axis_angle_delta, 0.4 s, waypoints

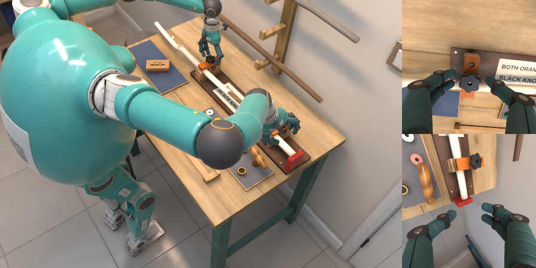R 401 -497 937, 46 -20 -86, 84 -22 50, 46, tips 0 -32 145, 12 31 147, -12 31 146. L 563 -8 848, 1 0 -100, -10 -99 0, 55, tips 0 39 145, 12 -32 146, -12 -34 146. Base. Camera -255 -813 1849, 41 44 -80, 72 -69 0

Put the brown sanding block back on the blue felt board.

right rotation: 0.42 0.89 0.16 0.6; gripper: 4.6; thumb: 0.0 -0.1 0.0; index: 0.0 -0.1 0.0; middle: 0.0 0.0 0.0
left position: 0.0 0.0 -0.1; rotation: -0.10 0.04 -0.99 0.2; gripper: 6.9; thumb: 0.0 0.4 0.1; index: 0.0 -0.9 0.1; middle: 0.0 -0.8 0.1
base: 0.0 0.0 0.0
